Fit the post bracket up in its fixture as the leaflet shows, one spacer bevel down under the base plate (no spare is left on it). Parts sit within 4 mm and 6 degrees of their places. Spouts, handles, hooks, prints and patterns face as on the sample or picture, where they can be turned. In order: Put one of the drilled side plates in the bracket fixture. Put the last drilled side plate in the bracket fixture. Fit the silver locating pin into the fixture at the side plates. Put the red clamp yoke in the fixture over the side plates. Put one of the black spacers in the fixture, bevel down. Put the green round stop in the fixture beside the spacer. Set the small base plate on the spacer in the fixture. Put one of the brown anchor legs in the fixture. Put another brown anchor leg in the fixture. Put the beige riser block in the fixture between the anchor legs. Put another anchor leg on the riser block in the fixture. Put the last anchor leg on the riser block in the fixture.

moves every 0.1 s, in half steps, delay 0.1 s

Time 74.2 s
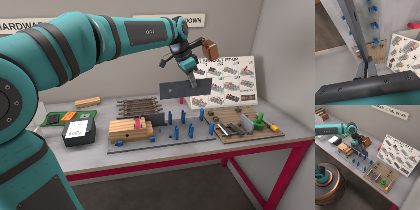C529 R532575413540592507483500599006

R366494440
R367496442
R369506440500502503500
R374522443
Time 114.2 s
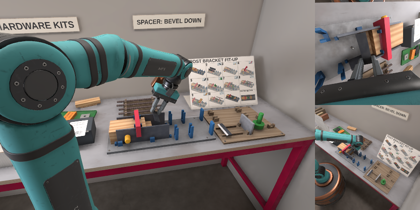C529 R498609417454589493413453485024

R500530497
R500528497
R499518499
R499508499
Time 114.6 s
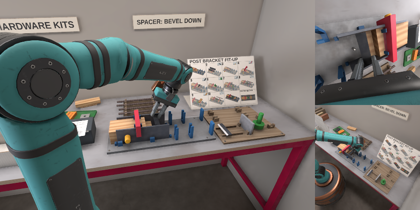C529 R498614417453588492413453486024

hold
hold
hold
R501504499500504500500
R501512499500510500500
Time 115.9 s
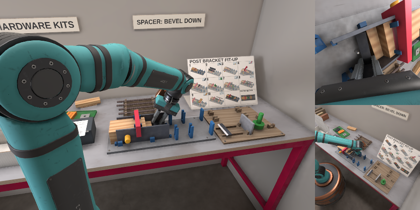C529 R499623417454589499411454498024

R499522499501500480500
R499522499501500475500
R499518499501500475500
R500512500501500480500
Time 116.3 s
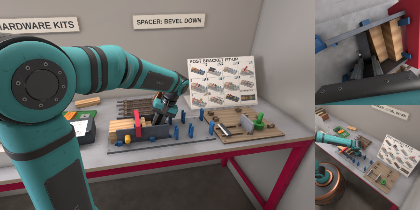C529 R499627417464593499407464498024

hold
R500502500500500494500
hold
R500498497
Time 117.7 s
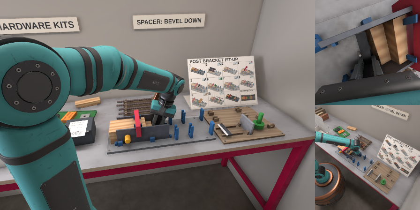C529 R499628417469595500405469498027

hold
hold
hold
hold
R497500497500496500488
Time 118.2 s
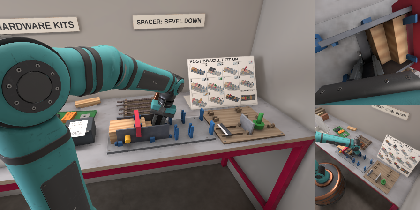C529 R499628417470595500405470498027

R495500497500492500500
R492498497500486500500
R492498497499482501500
R492498497499480501500
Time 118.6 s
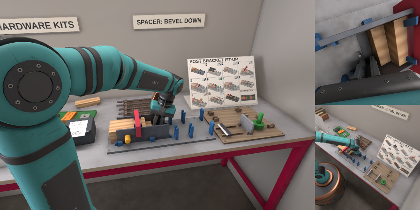C529 R498628417470595497405470492015

R492498497500482500500
R493498498500488500500
R495498497
hold
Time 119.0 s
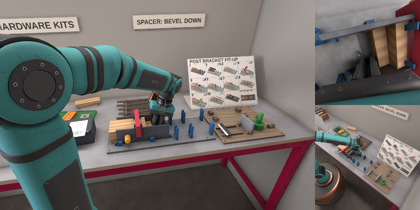C529 R497628417470595495406470485016

hold
R501480499
R510462499
R523440501
R540432502501504499500
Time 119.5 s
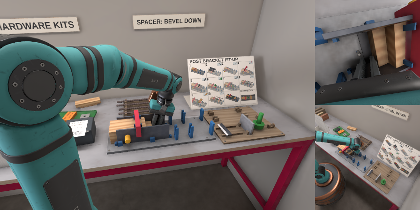C529 R498625417470595494406469485015

R568442501504510496500
R595460498508520491500
R618474497511526488500
R633480496511532485522
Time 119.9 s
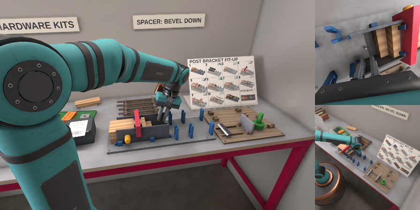C529 R509617417472596499404472490015

R641482495511534485500
R645482494511534485500
R646482495511534482500
R646482495511534482500
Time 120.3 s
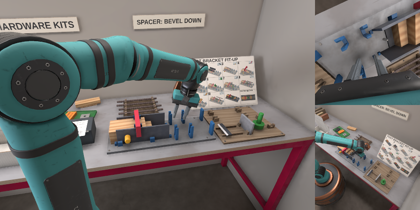C529 R534614417481598510402480509037

R646480495511534482500
R646480495511534482500
R648482494511534482500
R648482494511534482500
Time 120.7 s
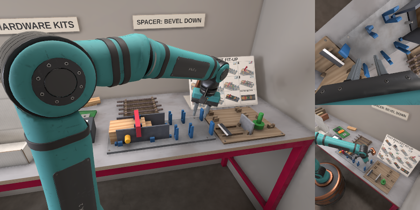C529 R558611416493598518404488526037

R648482494512534484500
R646480495512534484500
R646480495511534482500
R648478494511534482500
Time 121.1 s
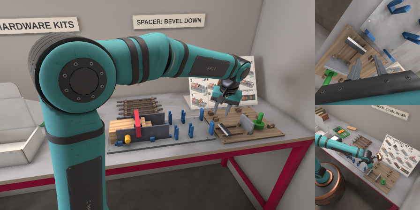C529 R578609416503597524409493541037

R648480494511534482500
R646480493511534482500
R636480494511532482500
R624482494511528485500
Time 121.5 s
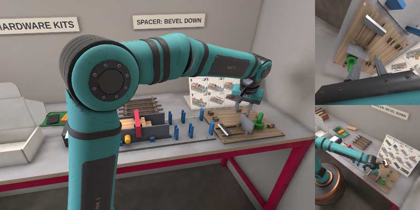C529 R602606415516595528418497557037

R596484497508522488500
R570488497506516492500
R538492501505510493500
R516494499502506496500
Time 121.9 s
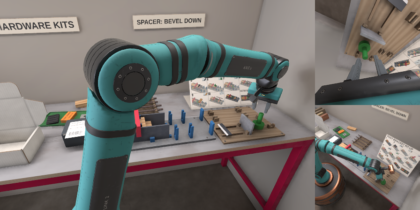C529 R618604414525592529425499566037

hold
hold
hold
hold
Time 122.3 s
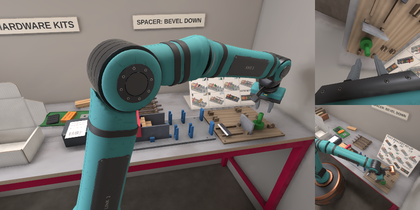C529 R619604414527592529426500568037

hold
hold
R496496501
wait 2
R501514504
R504534507
R507554510
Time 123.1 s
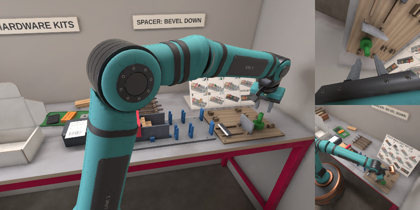C529 R619605415527592529426500568037

R507562510
R505556509
R504542507
R501526504
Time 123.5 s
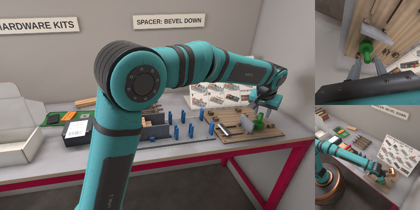C529 R620614416527592529426500568037

hold
hold
hold
R497496500501500499463
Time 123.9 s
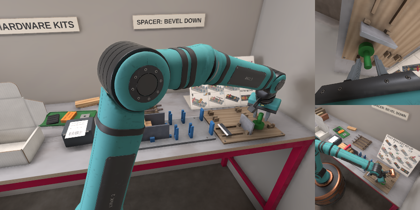C529 R621617417527592529426500568037

hold
hold
hold
hold
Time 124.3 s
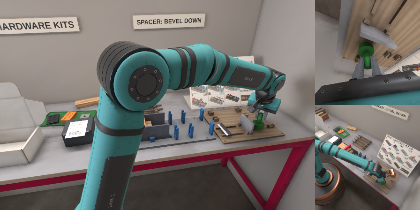C529 R621617417527591530426500568019

R499486499
R499474499
R499456499
R497444500
R497444500
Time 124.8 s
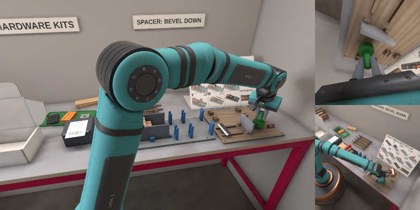C529 R621612416527592530426500568019

R497452500
R497470500
hold
hold
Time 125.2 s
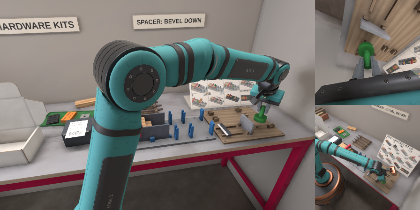C529 R621607417527591530426500568019

hold
R487476498
R475458499
R444440497
R411436496
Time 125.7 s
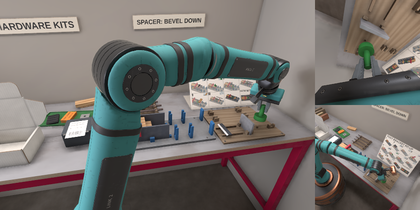C529 R619604416527591530427500568019

R383450495
R363468494
R354484493
R352492493
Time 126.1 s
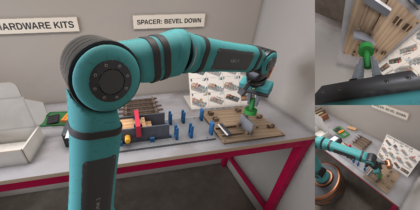C529 R601597416528591530427500568019

R352494493
R350496492
R350496492
R350496492
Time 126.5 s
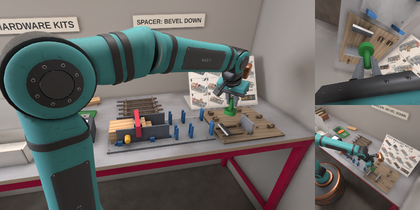C529 R577597415528591530427500568019

R350494492
R352494493
R350494492
R350496492
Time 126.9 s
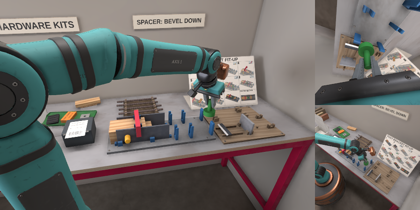C529 R554596414528591530427500568019

R350496492
R353494492
R353494492
R354496493
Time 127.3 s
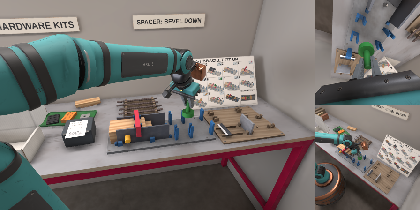C529 R530596413528591530427500568019

R364498492
R381506493
R414528494
R445548498
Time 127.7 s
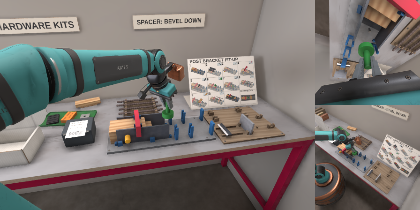C529 R509597412528591530427500568019

R472556498
R487550501
R496532498
hold
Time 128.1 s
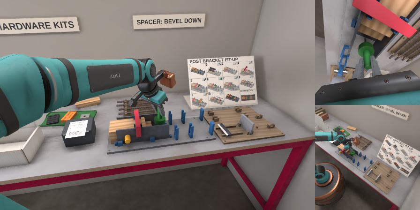C529 R504606412527591530426500568019

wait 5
R500496497
hold
hold
R500506497
R500516497499500501500
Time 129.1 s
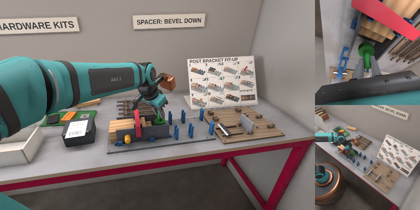C529 R504608411527591530426500568019

R500528497
R499534499
R499536499
R499536496
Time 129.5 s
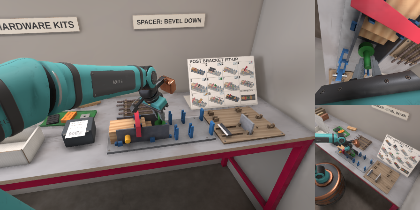C529 R504612411527592529426500568019

R500524497
hold
hold
hold
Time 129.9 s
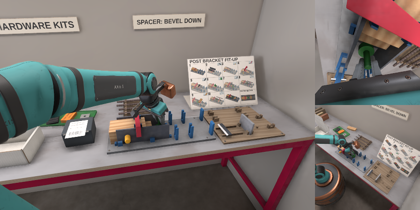C529 R504616411527592529426500568019

R499500499499500499510
R499500499499500499506
hold
hold
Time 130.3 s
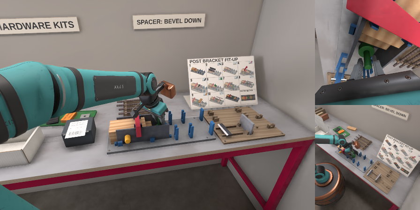C529 R504617411527592529427500568025

hold
hold
R496478496
R493456493
R493438490500498500500
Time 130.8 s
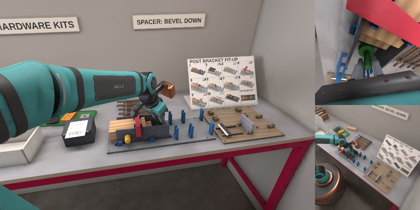C529 R504613411527592529426500568025

R496434490500496500500
R519452494500490500500
R546472497500486500500
R585488499500478500500
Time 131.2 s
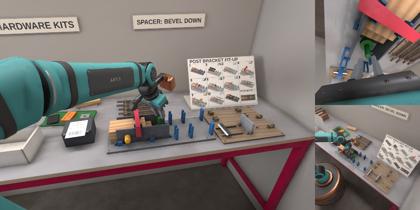C529 R506606410526592530424500565025

R615496499500472500500
R636496499500466500500
R644498500500464500500
R647498500500462500500
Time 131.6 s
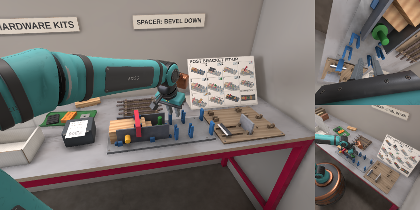C529 R526606410520592534414500551025

R647498500501462499500
R650498500501462499500
R649498498501464499500
R649498498499464499500
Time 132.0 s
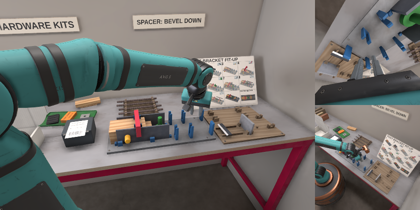C529 R550606411512592538405499531025

R647498500499464499500
R647498500499462499500
R647498500501462499500
R647498497501462499500
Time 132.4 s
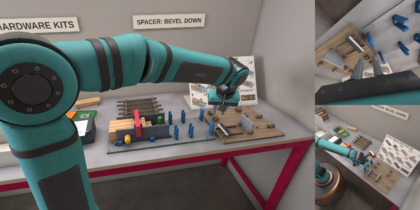C529 R577606411503592539400500508025

R646498498501464499500
R638500498500466500500
R623502500500470500500
R592508498500476500500
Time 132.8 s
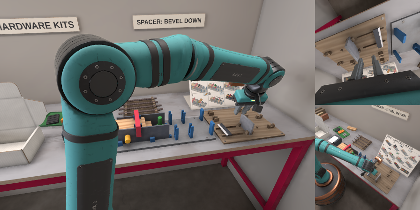C529 R596606411496592539400500491025

R561514499499482499500
R530512500
R511508501
hold
